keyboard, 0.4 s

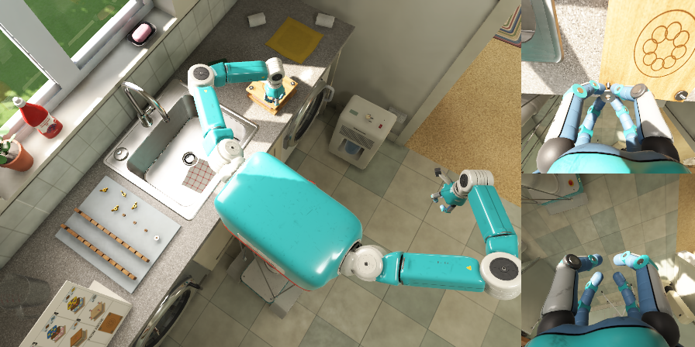R 609 1207 348, 0 100 1, 99 0 -14, 26, tips 0 -20 123, 20 0 123, 0 20 123, -20 0 123. L 26 1335 854, 0 100 1, -27 -1 96, 15, tips 0 14 123, 14 0 123, 0 -14 123, -14 0 122. Base. Camera 1438, -2 93 35, 100 3 0

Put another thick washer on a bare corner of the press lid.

L> f10 x15
